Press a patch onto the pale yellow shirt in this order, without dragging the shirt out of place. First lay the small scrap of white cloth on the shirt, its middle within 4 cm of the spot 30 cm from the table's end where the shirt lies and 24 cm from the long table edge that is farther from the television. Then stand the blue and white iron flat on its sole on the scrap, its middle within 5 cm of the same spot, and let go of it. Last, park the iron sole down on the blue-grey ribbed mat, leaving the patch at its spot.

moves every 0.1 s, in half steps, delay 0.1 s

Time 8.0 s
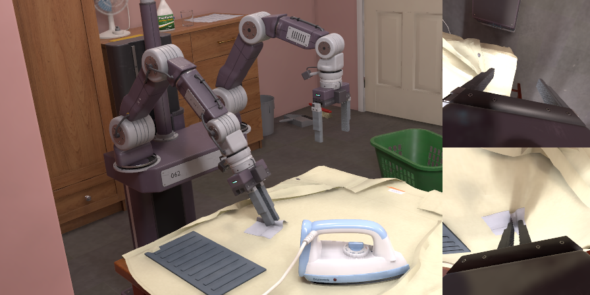C521 R518680579539588473557500582013e454582632 L570655663500600500577500564110e521575702

hold
hold
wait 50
R497494501
R499480502
R502460501
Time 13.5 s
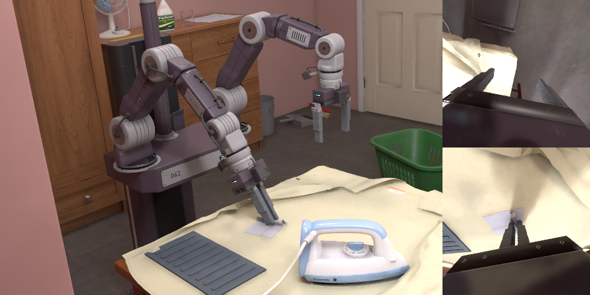C521 R518679579538588473557500582008e454581633 L570655663500600500577500564110e521575702

R501442503
R500434504
R500436504
R501452503
R500476500
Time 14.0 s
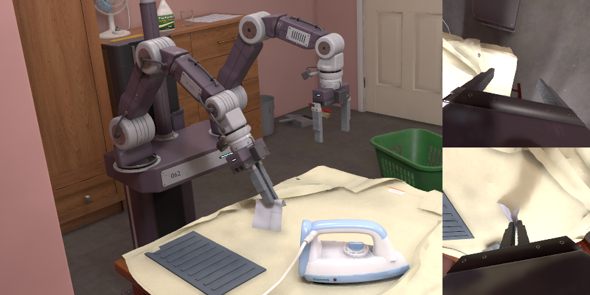C521 R518665580539588473557500582008e450577637 L570655663500600500577500564110e521575702

hold
hold
hold
hold
hold
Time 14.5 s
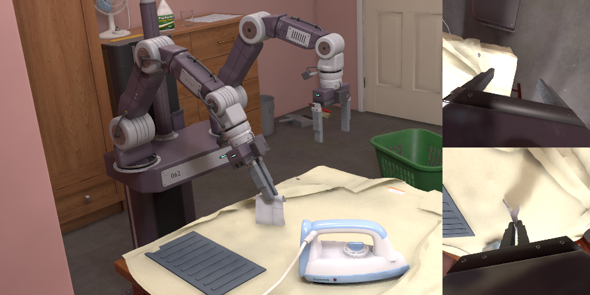C521 R518663580538588473557500582008e449576637 L570655663500600500577500564110e521575702

hold
hold
R527500487497504496500
R557500473495508493500
R581502461492510489500
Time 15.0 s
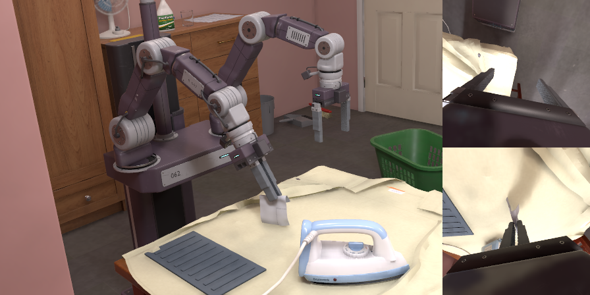C521 R522663578539587471559500581008e450577637 L570655663500600500577500564110e521575702

R595500457490512488500
R602502457489514487500
R604508462488514485500
R603518475489512487500
R599528491490508488500
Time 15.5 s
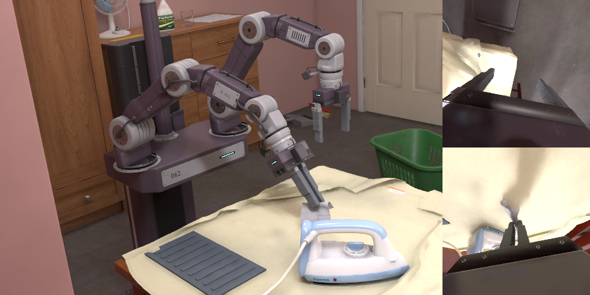C521 R545664568543581461567500574008e466592631 L570655663500600500577500564110e521575702

R585540515493506492500
R567548535
R549544539
R534536534
R518528521
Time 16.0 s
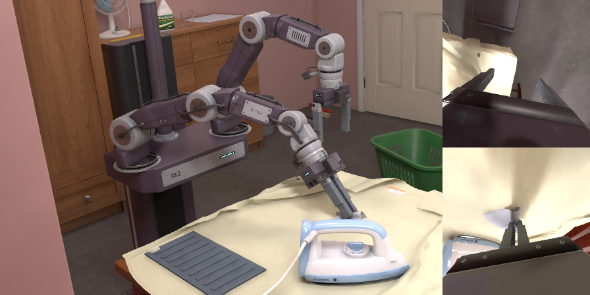C521 R566675572545577455571500571008e480612632 L570655663500600500577500564110e521575702

R508520511499500497500
R503510506
R500504504500500500510
R497504501
hold
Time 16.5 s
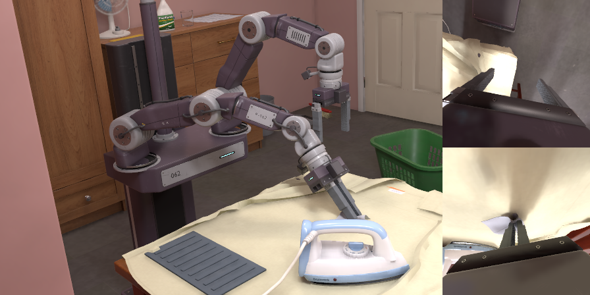C521 R569679575546576454571500571018e482616634 L570655663500600500577500564110e521575702

hold
R496504500500500500518
hold
hold
hold
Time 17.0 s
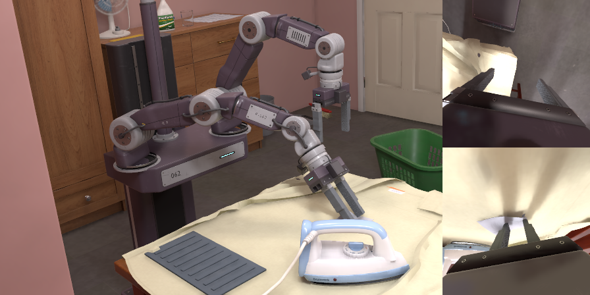C521 R569679575546576454571500571035e482615634 L570655663500600500577500564110e521575702

R496482500
R490460497500500500540
R475440487497504496540
R460436472492510494514
R451454452486516488500
R448478436482520484500
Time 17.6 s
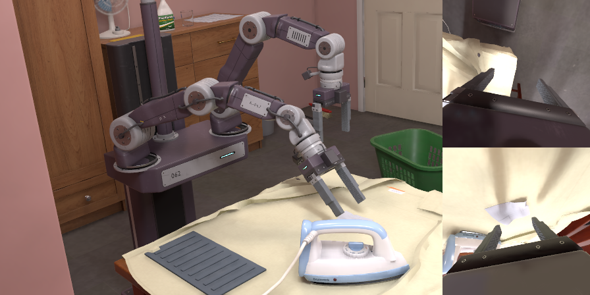C521 R565669572546574451573500568079e478606634 L570655663500600500577500564110e521575702

R449492430480522483500
R450492431479524484500
R450492433476524485500
R450490433476524485500
R449488430475524487500
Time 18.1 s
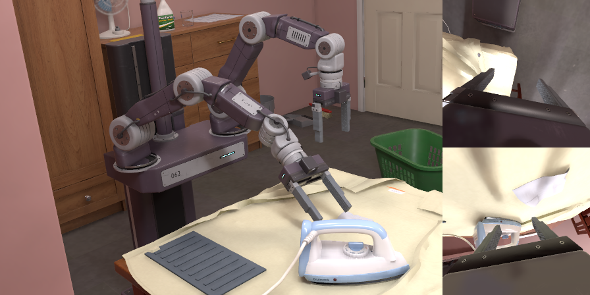C521 R553666556544559432584500554079e473600632 L570655663500600500577500564110e521575702

R447488429473524486500
R448490432473522488500
R449488435474522489500
R454490442476520490500
R460492452479518493500
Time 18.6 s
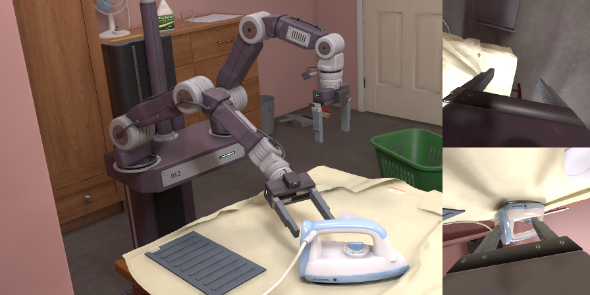C521 R538663536532534412594500534079e473605627 L570655663500600500577500564110e521575702

R476494472
R489496490496504498500
hold
hold
R506500476
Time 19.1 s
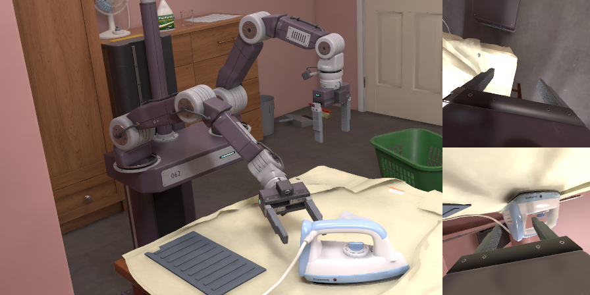C521 R533663529525525406597500526079e473609624 L570655663500600500577500564110e521575702

R513504450
R513506441
R514504444
R512502456
R510500469
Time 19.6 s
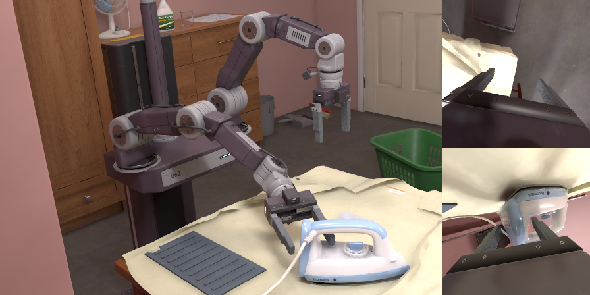C521 R535664517525525406597500526079e474621619 L570655663500600500577500564110e521575702

R505498482
hold
R499498502
R498498504498500499473
hold
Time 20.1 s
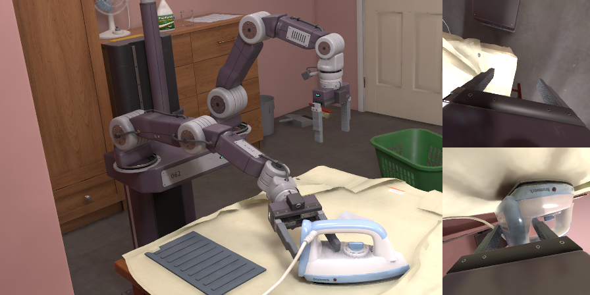C521 R537664513525525406597500526079e474629617 L570655663500600500577500564110e521575702

hold
hold
hold
hold
R499498502500500500460
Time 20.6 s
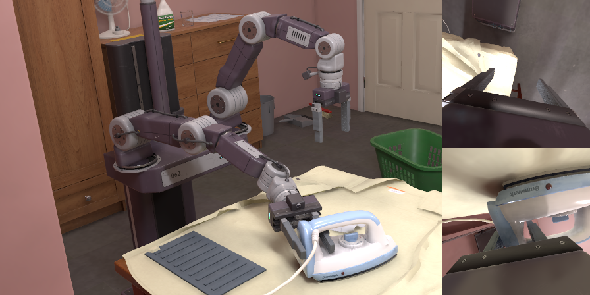C521 R537664513525524406597500526053e474629617 L570655663500600500577500564110e521575702

R499498502500500500460
R499500502500498500490
R499500502500498500490
R499500502500500500490
hold
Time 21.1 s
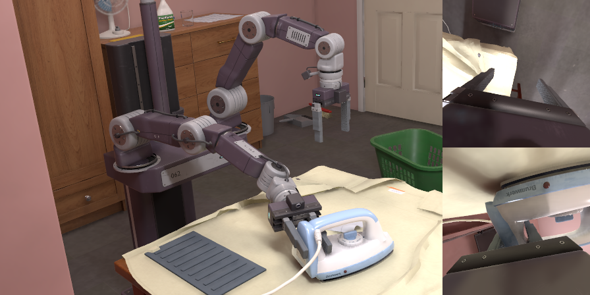C521 R537664513525524406597500526041e474629617 L570655663500600500577500564110e521575702

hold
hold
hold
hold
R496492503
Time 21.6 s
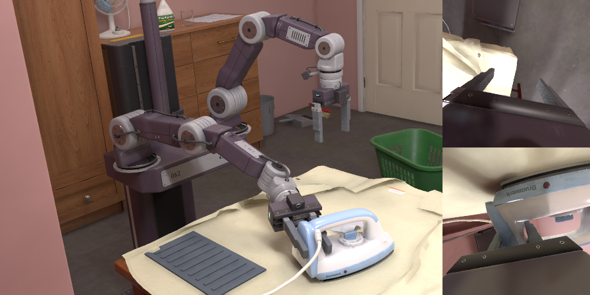C521 R537664513525524406597500526041e474630617 L570655663500600500577500564110e521575702

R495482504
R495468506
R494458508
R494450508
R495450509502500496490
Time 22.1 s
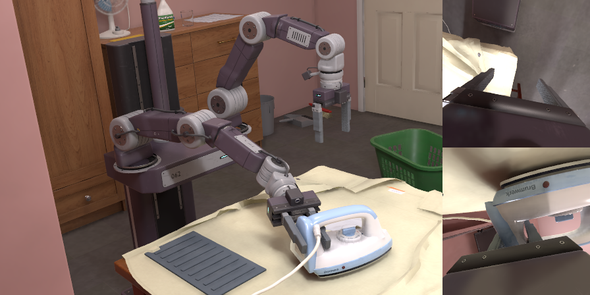C521 R536661513525524406597502526041e473624618 L570655663500600500577500564110e521575702

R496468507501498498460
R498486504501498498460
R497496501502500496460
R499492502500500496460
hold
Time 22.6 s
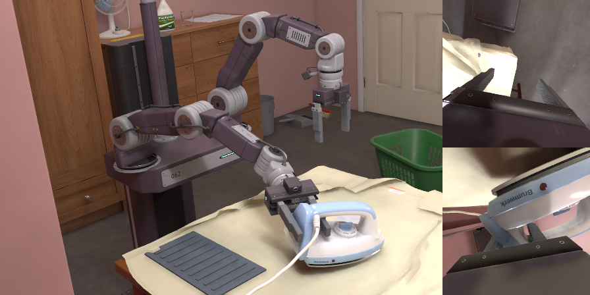C521 R536655514525524406596502526051e472619618 L570655663500600500577500564110e521574702

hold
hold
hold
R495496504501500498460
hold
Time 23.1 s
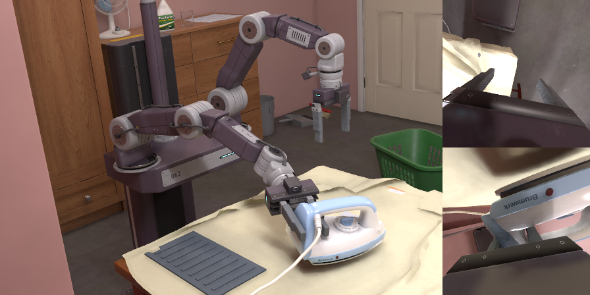C521 R536654514526524406596501526041e472619618 L570655663500600500577500564110e521574702

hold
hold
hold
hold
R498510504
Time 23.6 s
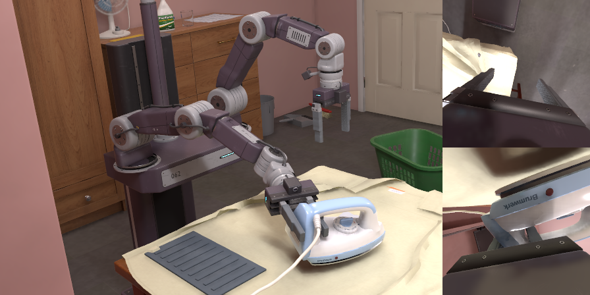C521 R536655514525524406596501526041e472619618 L570655663500600500577500564110e521574702

R498528504
R499534502
R499528502
R495524504503500499500
R495518504502500501522
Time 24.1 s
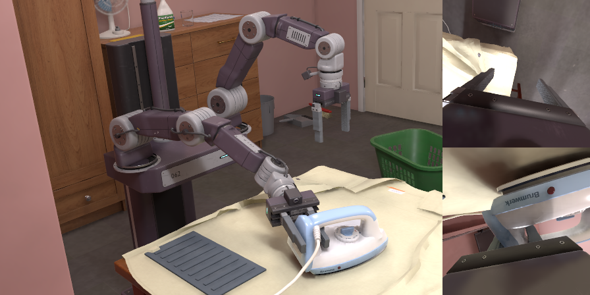C521 R536662514526523406597500526040e473623618 L570655663500600500577500564110e521574702

R496514503
hold
hold
hold
hold
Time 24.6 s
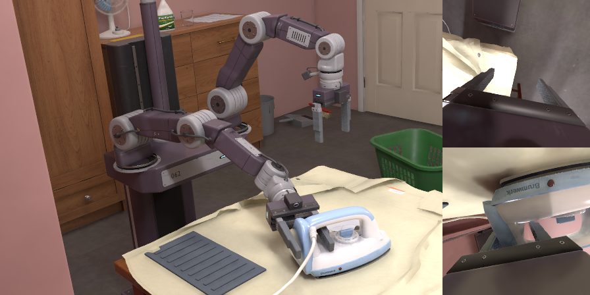C521 R536664514525524406597500526062e473625618 L570655663500600500577500564110e521575702

hold
R499498502500500500460
R499498502500500500460
R497498501500500500460
R496498503500500500460
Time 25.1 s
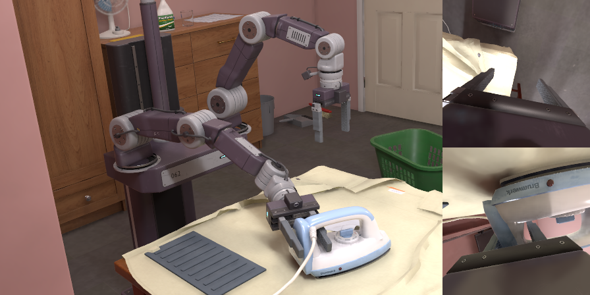C521 R536664514525524406597500526041e473625618 L570655663500600500577500564110e521575702

R496498503501500498490
R499498502501500498490
R499498502501500498490
hold
hold
hold
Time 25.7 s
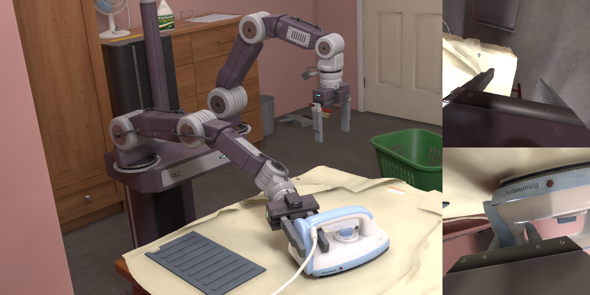C521 R536664514525524406597501526041e474625618 L570655663500600500577500564110e521575702

hold
R496490503
R495480504
R495466506
R494456508
R493450510
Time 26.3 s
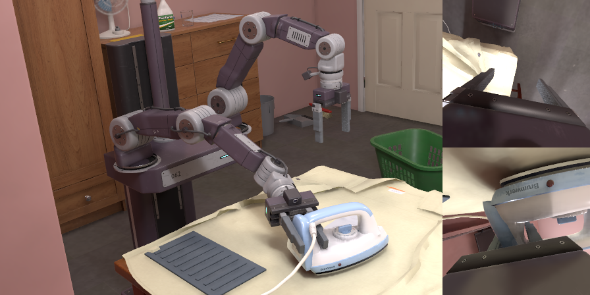C521 R535661515525524406597501526041e473622618 L570655663500600500577500564110e521575702

R494454508
R497468505
hold
hold
R498494504
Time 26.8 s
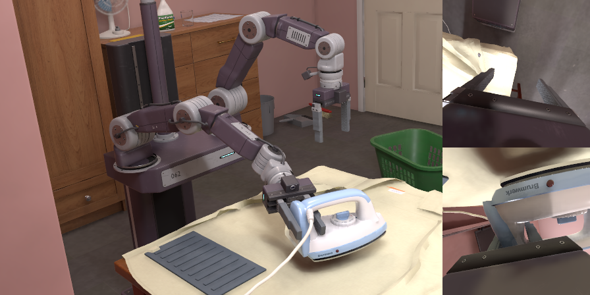C521 R534654516525524406597501526041e472616619 L570655663500600500577500564110e521574702

hold
hold
hold
hold
hold
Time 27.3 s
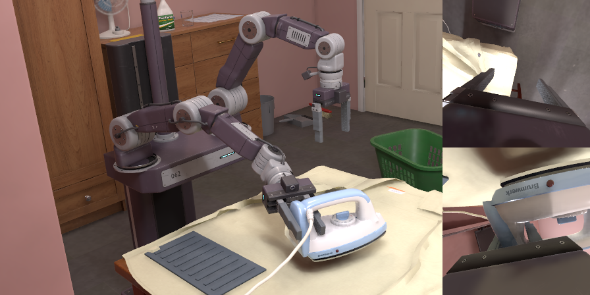C521 R534654516525524406597501526041e472615619 L570655663500600500577500564110e521574702

R500492504
hold
hold
hold
hold
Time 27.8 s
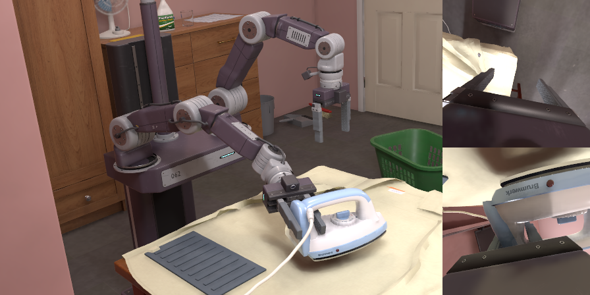C521 R534654516525524406597501526041e472615619 L570655663500600500577500564110e521574702

R502494526501504498500
R506492553501508498500
R512490581500514496500
R514492598500518496500
R516494608502520496500
